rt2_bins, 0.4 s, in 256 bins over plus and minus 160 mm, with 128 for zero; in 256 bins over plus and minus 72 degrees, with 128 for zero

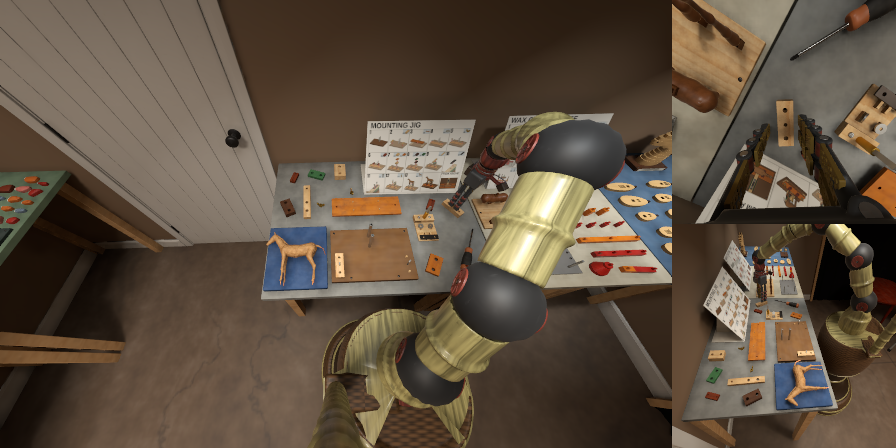R 602 -320 64, 1 0 -100, -59 81 0, 46. Base. Head 0 58. Camera 47 187 799, 52 0 -85, 0 -100 0

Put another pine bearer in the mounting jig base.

0 128 128 127 128 128 128 167 128 128 128 128 128
